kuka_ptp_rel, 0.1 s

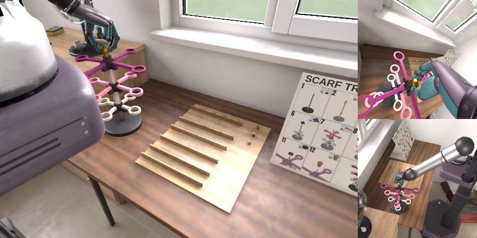R joints -95 51 -45 103 -6 36 96, 378 348 323, 0 1 -100, 88 -47 0, 20, tips 14 26 124, 24 60 125, 6 62 125, -10 43 56, -22 42 51. Torso joints 892. Base. Camera 51 -325 563, 55 57 -61, 70 -71 -3

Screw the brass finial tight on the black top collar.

PTP_REL {A1 1.63, A2 2.24, A3 -0.45, A4 -4.34, A5 3.59, A6 7.69, A7 5.61}
GRIP(5.7)
